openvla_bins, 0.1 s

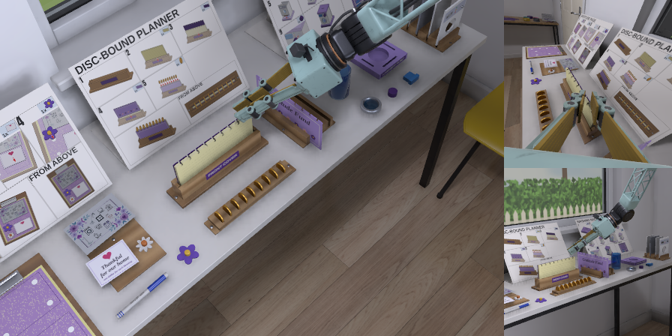R -17 -141 1375, -78 47 41, -17 -79 58, 16. Camera 1186, -6 -59 -80

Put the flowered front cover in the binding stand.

137 125 130 129 140 142 23
